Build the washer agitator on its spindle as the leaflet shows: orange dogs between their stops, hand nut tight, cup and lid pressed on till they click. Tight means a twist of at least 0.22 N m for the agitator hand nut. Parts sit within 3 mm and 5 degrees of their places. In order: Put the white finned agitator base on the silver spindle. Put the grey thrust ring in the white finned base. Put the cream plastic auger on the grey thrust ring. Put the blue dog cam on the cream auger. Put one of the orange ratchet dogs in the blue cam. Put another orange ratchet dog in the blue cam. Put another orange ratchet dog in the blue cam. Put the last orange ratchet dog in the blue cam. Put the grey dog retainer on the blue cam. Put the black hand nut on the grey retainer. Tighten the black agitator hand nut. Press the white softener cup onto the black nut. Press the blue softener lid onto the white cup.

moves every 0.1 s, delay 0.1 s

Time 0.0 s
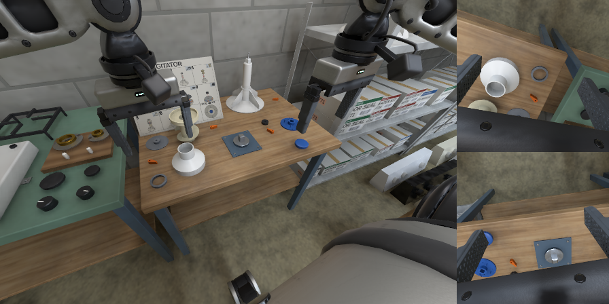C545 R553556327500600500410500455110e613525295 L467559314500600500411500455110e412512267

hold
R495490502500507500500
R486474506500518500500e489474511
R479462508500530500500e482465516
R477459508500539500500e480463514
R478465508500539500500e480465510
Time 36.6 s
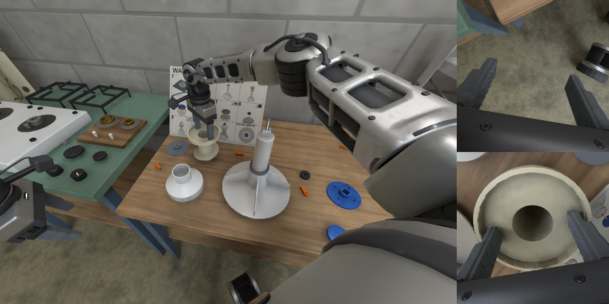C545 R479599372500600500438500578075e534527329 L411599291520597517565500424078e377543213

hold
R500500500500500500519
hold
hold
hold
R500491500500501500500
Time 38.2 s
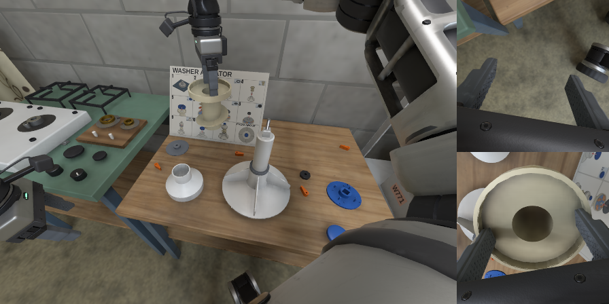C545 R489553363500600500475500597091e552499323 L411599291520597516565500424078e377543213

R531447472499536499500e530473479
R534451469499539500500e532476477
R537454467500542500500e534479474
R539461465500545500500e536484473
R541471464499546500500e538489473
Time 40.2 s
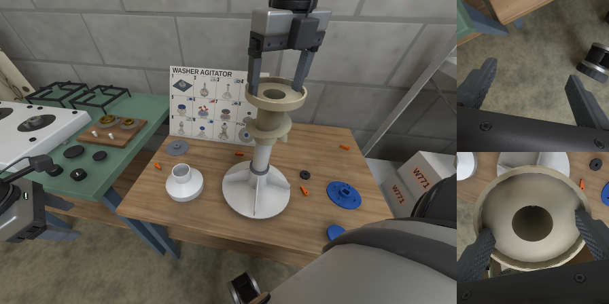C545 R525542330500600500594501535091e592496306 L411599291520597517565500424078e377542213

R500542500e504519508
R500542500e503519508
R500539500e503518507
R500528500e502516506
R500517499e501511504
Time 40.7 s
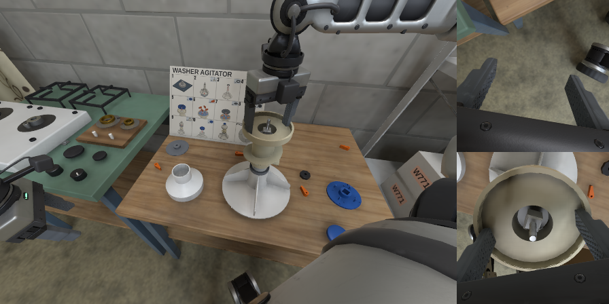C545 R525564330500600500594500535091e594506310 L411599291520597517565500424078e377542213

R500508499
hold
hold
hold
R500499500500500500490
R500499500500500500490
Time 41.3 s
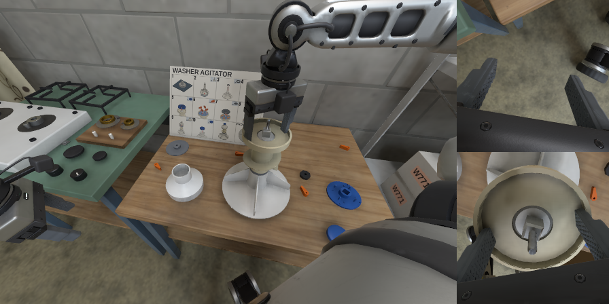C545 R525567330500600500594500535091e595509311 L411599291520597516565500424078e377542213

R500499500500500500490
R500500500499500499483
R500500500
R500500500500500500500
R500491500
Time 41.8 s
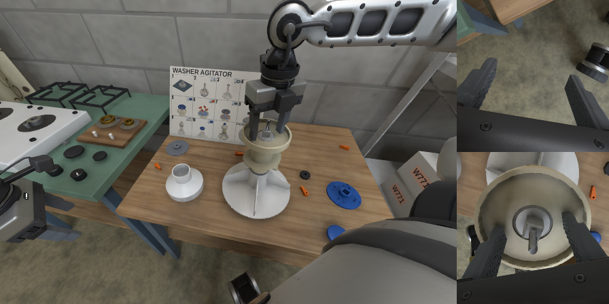C545 R525567330500600499594500535064e594508312 L411599291520597517565500424078e377542213

R500474500
R501462500500499500500
R504459500501496500500
R514468499502491501500
R528484499502485501500
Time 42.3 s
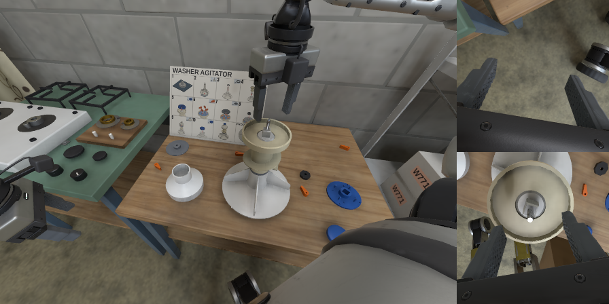C545 R526551330499600501592500539064e595505310 L411599291520597517565500424078e377542213

R540504498503480502500
R547523498504476503500
R549537497504475503500
R548543497503476502500
R545546497503478502500
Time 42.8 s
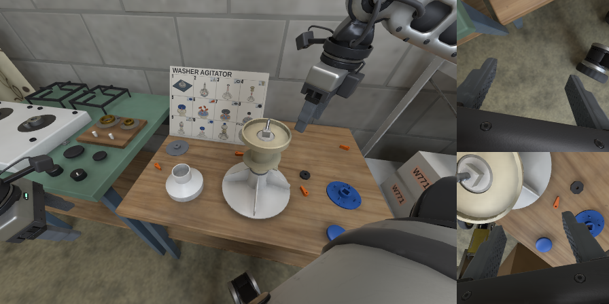C545 R547558329494600506572501569064e612525297 L411599291520597517565500424078e377542213

R543547497503479503500
R543548496502480503500e511538448
R543548496501482503500e507528449
R543549497502484502500e503521453
R542549497502485502500e499518460
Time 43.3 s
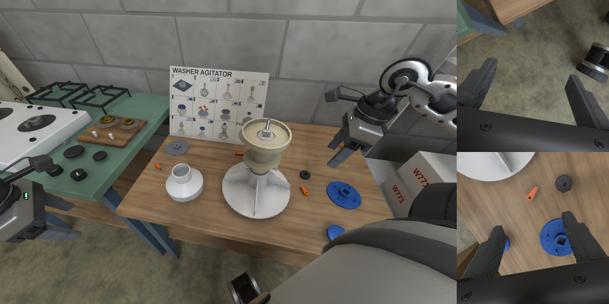C545 R573586327485599506539501592064e621549269 L411599291520597517565500424078e377542213

R542549496501487502500e497514468
R541549497501488502500e497510476
R538546497501489501500e498506484
R533538497501491501500e498505491
R523526498500495501500e499502495
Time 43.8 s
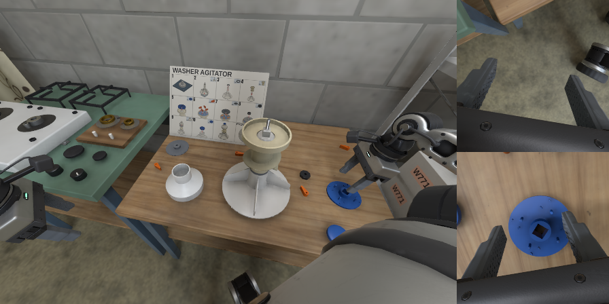C545 R595612325480598503517500599064e619556253 L411599291520597517565500424078e377542213

R510511499500498500500e499501499
R502502500
hold
hold
R499509501500500500484
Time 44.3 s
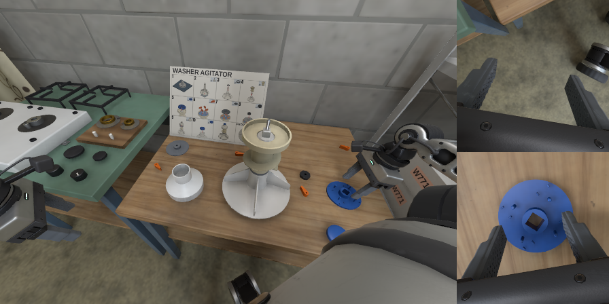C545 R599617325479598503514500599064e619557252 L411599291520597517565500424078e377542213

R499519501
R500522501e498506501
R500519500
R500511500
hold
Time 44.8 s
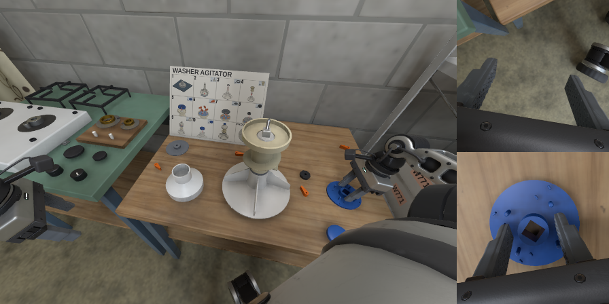C545 R599626325479598502514501599048e618559253 L411599291520597516565500424078e377542213

R500500500
hold
R500500500501500500460
R500500500501500500460
R500500500500500500460
hold
R500500500500500500460
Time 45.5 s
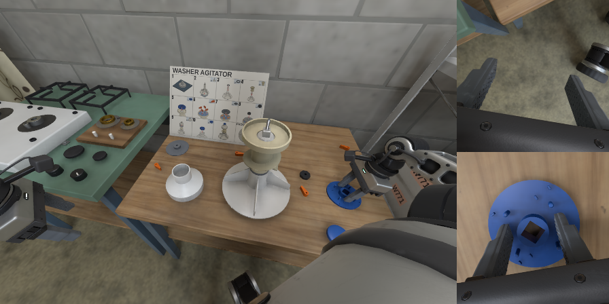C545 R599626325479598503514499599043e618559253 L411599291520597517565500424078e377542213

R500500500500500500490
R500497500500500500490
R499485500500500500490
R497470500500499500500e502494498
R491455500500497500500e503492501
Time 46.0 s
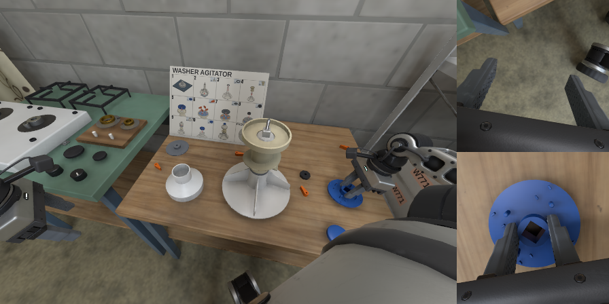C545 R598622325479598503513499599033e619558252 L411599291520597516565500424078e377542213

R483445501499494500500e504491506
R476442502499492500500e504490514
R470443503500491500500e504489520
R465445502500491500500e505480525
R462446502499490500500e505474531
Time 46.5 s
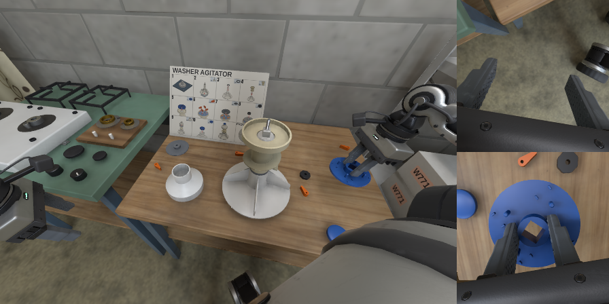C545 R587592326480598501501499600033e621553257 L411599291520597516565500424078e377541213

R460448503499489501500e502471536
R457451503499488501500
R455452503500487500500
R454454503500487500500
R452456503500487500500
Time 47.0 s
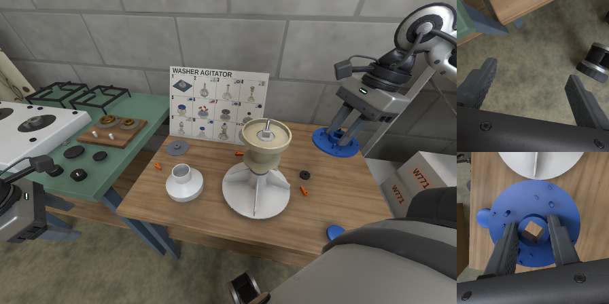C545 R564565328480598496479500598033e620539277 L411599291520597516565500424078e377542213

R450458503500486501500
R448462504500485501500
R447467504500485500500e466463542
R448479503500485500500e465467535
R453492503500487500500e468475527
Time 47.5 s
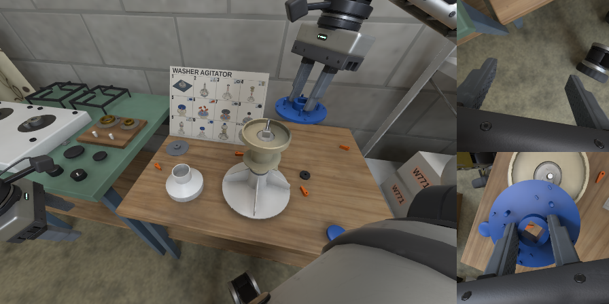C545 R536544329483598490453500588033e607521303 L411599291520597516565500424078e377542213

R468512502500490501500
R482527502500493501500
R494532501500496501500
R499529500
R500517500
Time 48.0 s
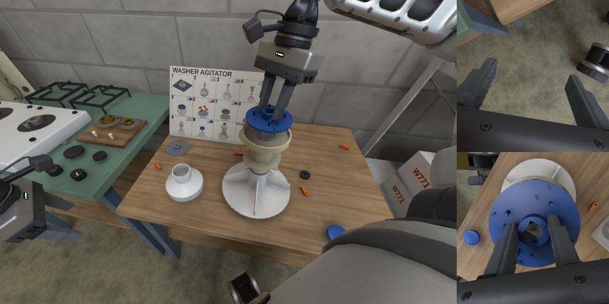C545 R524554330484598488441500581033e597516311 L411599291520597517565500424078e377542213

R500506500
hold
R501500500
R501500500
R501504500
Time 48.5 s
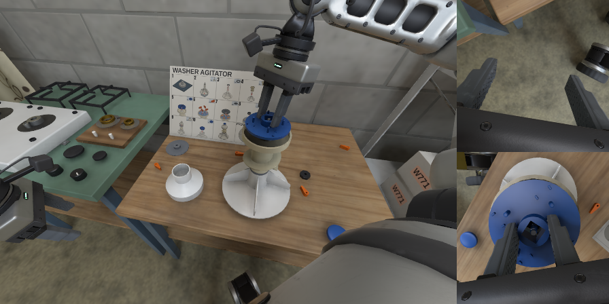C545 R524557330483598488441500581033e598518311 L411599291520597517565500424078e377542213

R501509500501499500500
R501511501
R501510501
R500510500
R500510500
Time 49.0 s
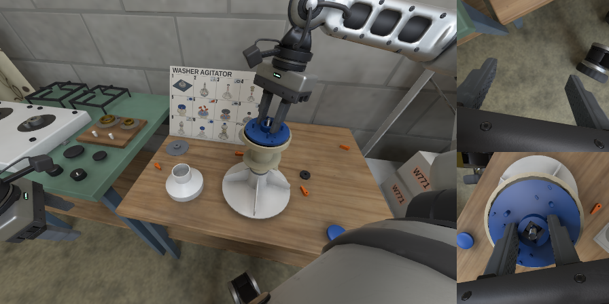C545 R524562330483598488440499580033e599520311 L411599291520597517565500424078e377542213

R500506500
R500502500
hold
hold
R500500500500500500521
hold
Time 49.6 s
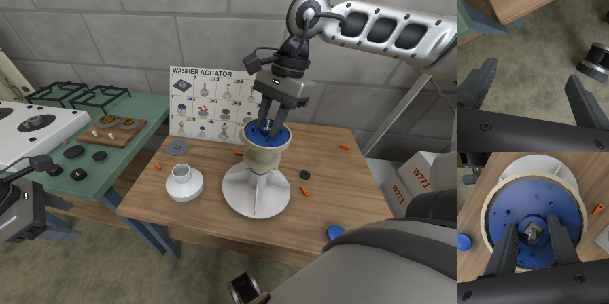C545 R524564330483598489440499580033e600521311 L411599291520597517565500424078e377542213

hold
hold
R500497500
R500483500
R500466500500499500500
R499452502500498499500e491482504
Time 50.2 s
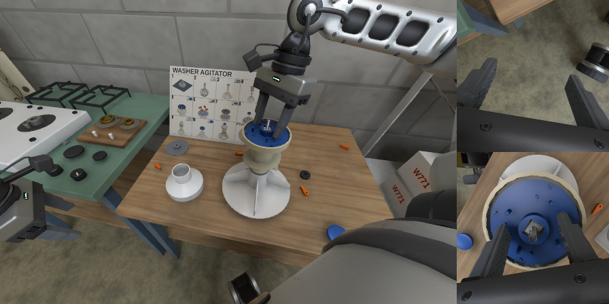C545 R524561330483598488440499580054e599520311 L411599291520597516565500424078e377542213

R498446505500496499500e485476506
R496451512500492500500e481477508
R495464519500488500500
R493493527500483499500
R491522533500480499500
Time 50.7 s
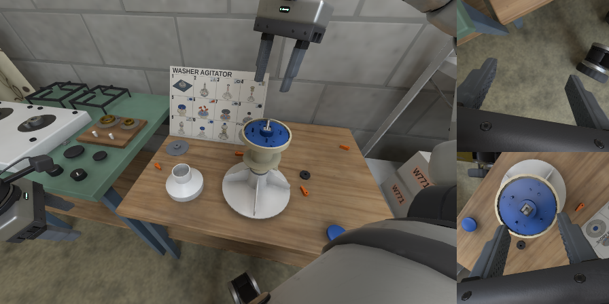C545 R523538334485598487433499574054e591510314 L411599291520597517565500424078e377542213

R491545534501481499500
R491555532501483500500
R492560528501485500500e487517511
R493563526501487500500e487517510
R494563524501489500500
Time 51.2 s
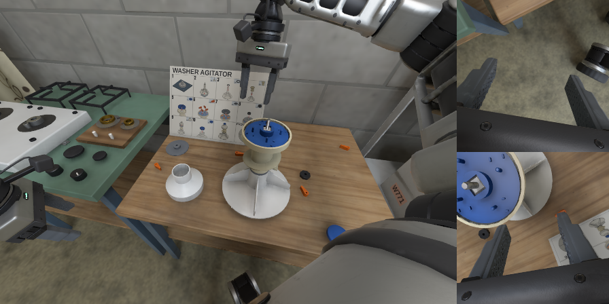C545 R518558352492598483411500546054e582516322 L411599291520597517565500424078e377542213

R494564523501491500500
R494564522501493500500
R495564521501493500500
R495565520502494500500
R495564518501495500500
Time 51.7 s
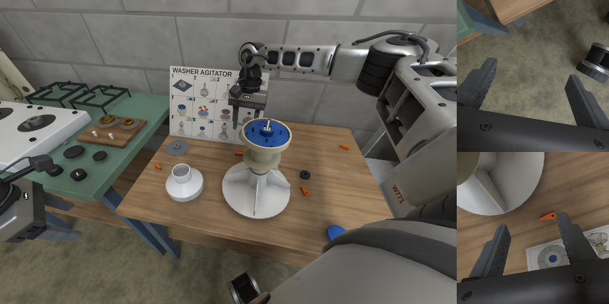C545 R515588364495598482405500531054e571528327 L411599291520597517565500424078e377542213

R496557515501496500500
R497547512501497500500
R498527507501498500500
R499509503
R500501501
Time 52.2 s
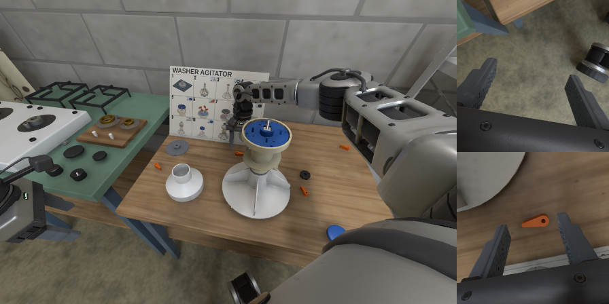C545 R513618372496598482403501523054e559541329 L411599291520597516565500424078e377542213

hold
hold
hold
R501509500501500501500
R501517501
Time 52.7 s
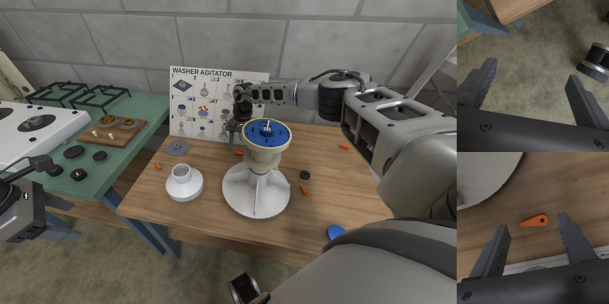C545 R513619372496598483403500523054e559542329 L411599291520597517565500424078e377542213

R501520501e493507500
R499517500
R500511500 L500500500
hold
hold
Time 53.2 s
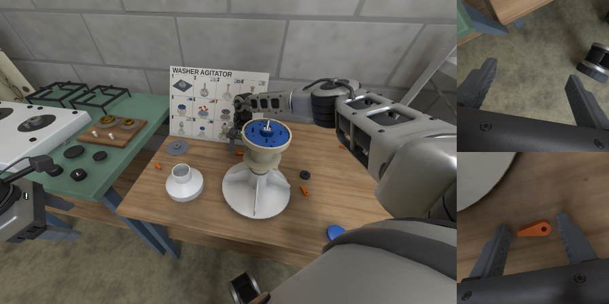C545 R513627372496599483403499523054e557545329 L411599291520597517565500424078e377542213

hold
R500500500500500500460
R500500500500500500460
R500500500500500500463
hold
R500492500
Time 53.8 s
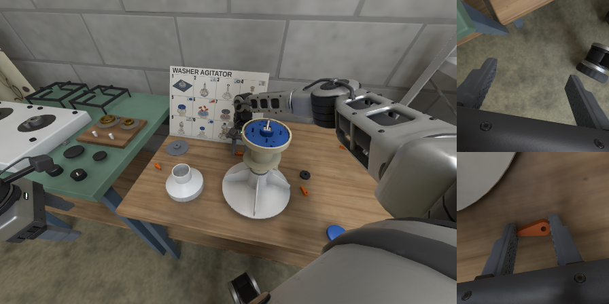C545 R513627372496599484403499523036e557545329 L411599291520597517565500424078e377542213

R500478500
R500462498500504500500
R500450495500509500500
R500442492500513500500
R500439489499515500500
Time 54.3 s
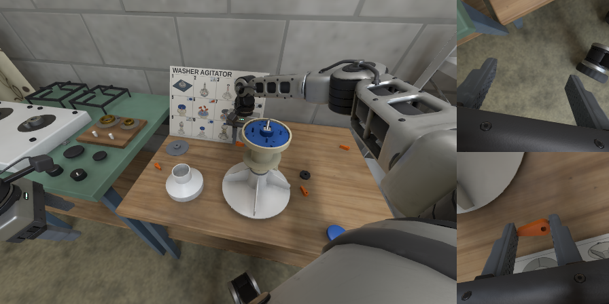C545 R513609371494599485405499531036e563537329 L411599291520597517565500424078e377542213

R500439486499517500500
R500439482499519500500
R500440480499522500500e520474491
R500441478499526500500e518473490
R500443475499529500500
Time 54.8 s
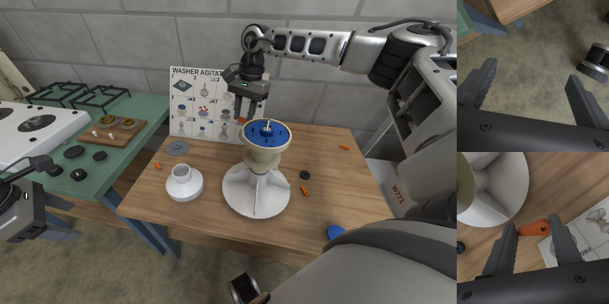C545 R513576362489599488423499564036e576523326 L411599291520597516565500424078e377542213

R501444473499532500500
R501445470499537500500
R501447467499541500500
R501455465499544500500
R501465464499545500500e511482487
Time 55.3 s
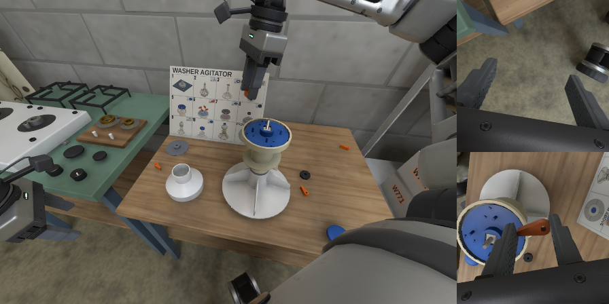C545 R513546346483598498480499598036e585512319 L411599291520597516565500424078e377542213

R502482467499542500500e510486488
R501502473500535500500
R501521481499527500500
R501534489499519500500
R500538495500511500500
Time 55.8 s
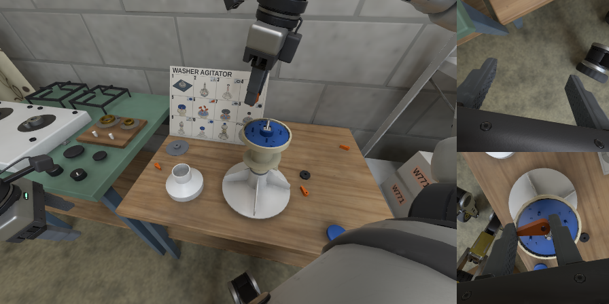C545 R514545331485598508543500590036e591507313 L411599291520597516565500424078e377542213

R500534498500505500500
R500523500
R500511500
hold
hold
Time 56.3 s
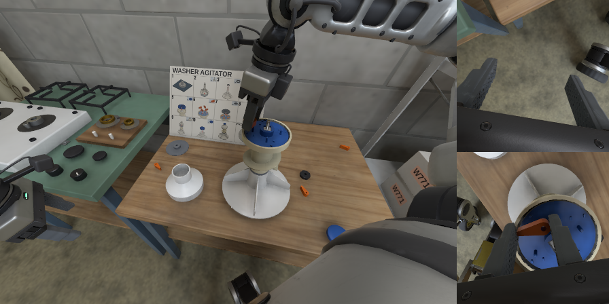C545 R514558330485599509550500587036e593512314 L411599291520597517565500424078e377542213

hold
R501504500499499499500
R502510500499499497500
R501513501499500498500
R500512500e500500500
hold
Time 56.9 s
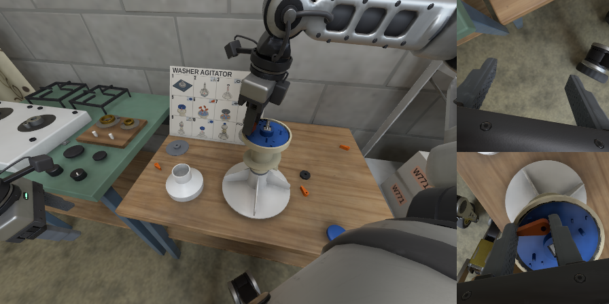C545 R515562330488599507549500587036e592513315 L411599291520597517565500424078e377542213

R500502500
hold
R500500500
R500499500500500500512
hold
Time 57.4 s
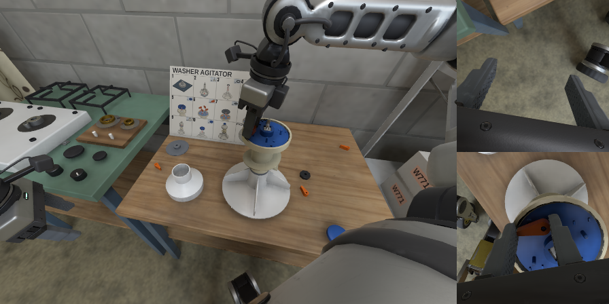C545 R515563330487599507549500587036e592513314 L411599291520597517565500424078e377542213

R500500500
hold
R500497500
R500483500
R501467501500501500500
R507463504501505501500
